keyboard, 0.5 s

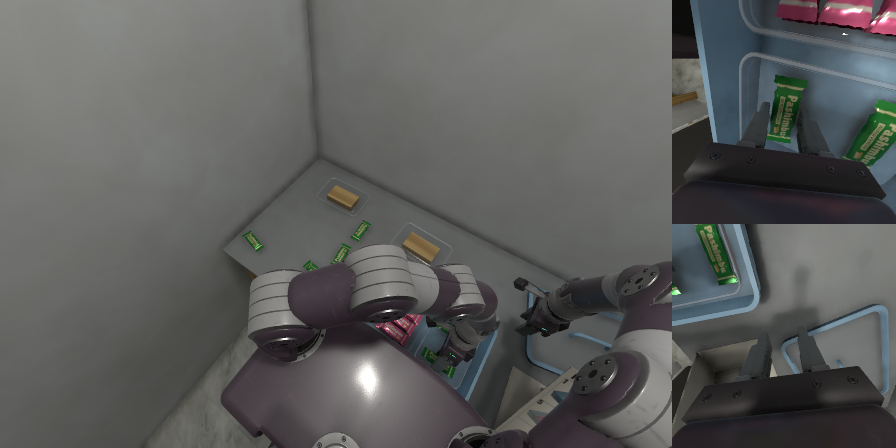R 527 801 202, 1 100 0, 62 0 78, 38. L 302 897 122, -23 93 -29, 58 37 73, 39. Base. Camera 934, 0 83 56, 100 0 0

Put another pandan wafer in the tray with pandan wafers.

L> a1 f4 z3
